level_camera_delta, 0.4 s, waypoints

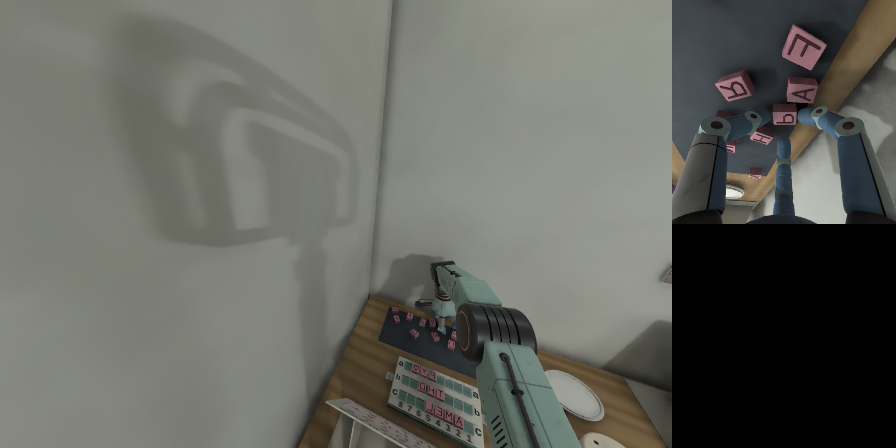R 416 717 596, 22 97 -3, 60 -12 79, 38, tips 0 -27 147, 23 13 146, -24 13 147. Base. Camera 742, 0 44 90, 100 0 0

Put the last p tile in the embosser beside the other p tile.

R500500500500500500487t500507499i494497499m507496499
